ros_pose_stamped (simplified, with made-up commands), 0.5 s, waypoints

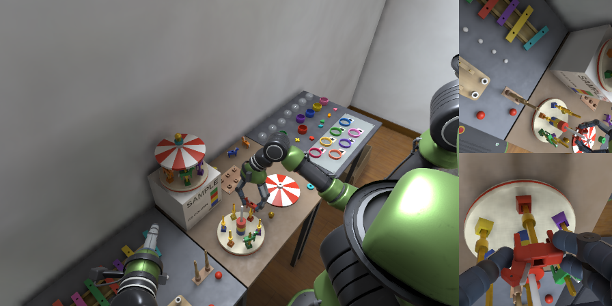R 463 -37 113, -23 31 -92, -96 -23 16, 33, tips 0 -26 145, 12 23 146, -12 28 147. L 437 368 337, 52 -27 -81, 44 -73 52, 126, tips 0 75 145, 12 -74 147, -12 -74 147. Base. Camera 123 457 934, 48 -53 -70, -75 -67 0
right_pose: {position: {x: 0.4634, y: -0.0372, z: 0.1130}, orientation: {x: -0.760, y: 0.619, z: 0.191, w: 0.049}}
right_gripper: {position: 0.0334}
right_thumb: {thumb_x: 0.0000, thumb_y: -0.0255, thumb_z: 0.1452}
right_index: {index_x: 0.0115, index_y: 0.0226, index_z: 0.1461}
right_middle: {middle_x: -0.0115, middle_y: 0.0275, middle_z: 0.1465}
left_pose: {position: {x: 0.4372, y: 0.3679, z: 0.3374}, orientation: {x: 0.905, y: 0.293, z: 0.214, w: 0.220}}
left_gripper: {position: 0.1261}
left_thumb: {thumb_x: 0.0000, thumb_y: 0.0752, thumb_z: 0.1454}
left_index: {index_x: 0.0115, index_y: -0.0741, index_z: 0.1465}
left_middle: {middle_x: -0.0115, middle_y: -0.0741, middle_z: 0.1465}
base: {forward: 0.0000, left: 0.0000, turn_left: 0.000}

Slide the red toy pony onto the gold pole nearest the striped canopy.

right_pose: {position: {x: 0.4634, y: -0.0372, z: 0.0790}, orientation: {x: -0.760, y: 0.619, z: 0.191, w: 0.050}}
right_gripper: {position: 0.0182}
right_thumb: {thumb_x: 0.0000, thumb_y: -0.0198, thumb_z: 0.1439}
right_index: {index_x: 0.0115, index_y: 0.0215, index_z: 0.1460}
right_middle: {middle_x: -0.0115, middle_y: 0.0200, middle_z: 0.1446}
left_pose: {position: {x: 0.4375, y: 0.3679, z: 0.3377}, orientation: {x: 0.905, y: 0.293, z: 0.214, w: 0.220}}
base: {forward: 0.0004, left: 0.0003, turn_left: 0.000}
